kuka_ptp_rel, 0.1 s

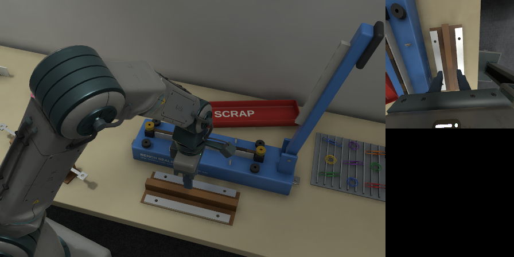R joints 66 25 42 124 -28 40 -105, 406 -201 90, 0 -2 -100, -98 -18 0, 34. Torso joints 497. Base. Camera -138 -466 951, 60 29 -75, 45 -89 2

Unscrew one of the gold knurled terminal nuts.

PTP_REL {A1 -1.60, A2 -0.64, A3 -2.00, A4 -1.15, A5 2.10, A6 0.69, A7 5.77}
